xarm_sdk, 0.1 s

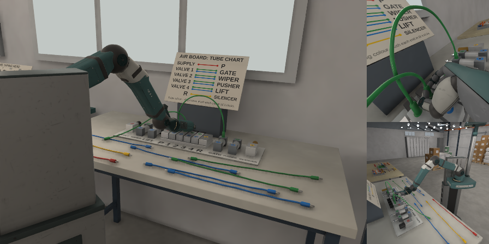R 240 -735 62, 69 -53 -50, -62 -78 -2, 2, tips 20 35 106, 18 58 108, 7 45 63. Base. Camera -794 120 502, 74 -60 -29, -62 -78 4
arm.set_servo_cartesian([239.8, -734.9, 62.1, -177.4, -60.2, -40.8])
arm.set_gripper_position(13)
arm.move_thumb(19.9, 35.2, 105.6)
arm.move_index(18.3, 58.0, 107.8)
arm.move_middle(6.6, 45.4, 62.8)
base.move(0.0, 0.0, 0.0)

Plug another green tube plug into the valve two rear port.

arm.set_servo_cartesian([240.0, -732.9, 46.8, -177.2, -59.8, -40.5])
arm.set_gripper_position(5)
arm.move_thumb(20.9, 52.1, 96.0)
arm.move_index(22.3, 41.0, 96.3)
arm.move_middle(6.6, 45.4, 62.9)
base.move(-0.1, 0.0, 0.0)
